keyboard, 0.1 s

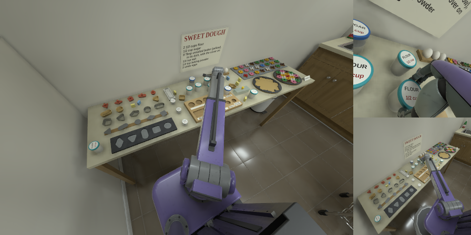R 301 662 845, 0 100 0, 30 0 95, 54, tips 15 13 122, 23 83 123, 7 82 123, -8 32 78, -18 32 70. Base. Camera 722, 0 80 60, 100 0 0

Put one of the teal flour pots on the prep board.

> z4 thumb 0 -3 0 index 0 1 0
